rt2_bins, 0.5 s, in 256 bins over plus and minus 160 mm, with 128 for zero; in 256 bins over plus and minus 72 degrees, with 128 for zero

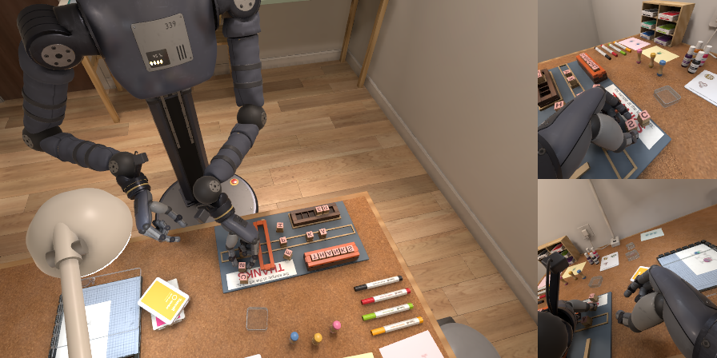R 439 -149 125, 54 61 -58, 75 -66 0, 15, tips 15 26 124, 15 67 125, 6 43 74, -10 40 66, -21 39 60. L 565 -33 41, 46 -34 -82, -60 -80 -1, 12, tips 15 -28 124, 15 -65 126, 6 -44 74, -10 -40 66, -22 -39 60. Base. Camera 864 -123 811, -53 30 -79, 49 87 0

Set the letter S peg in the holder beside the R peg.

0 128 128 128 128 128 128 217 128 128 128 128 128 128 128 128 128 128 128 128 128 128 128 129 129 124 128 128 128 246 128 124 128 128 134 127 128 128 128 128 128 128 128 128 128 128 128 128
